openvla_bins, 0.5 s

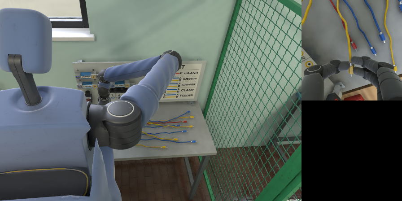R -329 98 1630, -13 64 76, -47 63 -61, 4, tips 0 -16 158, 15 7 161, -15 14 161. Base. Camera 1289, 5 -74 -68

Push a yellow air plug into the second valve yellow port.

163 116 139 134 186 169 0 128 130 127 128 127 127 128 126 127 128 128 128
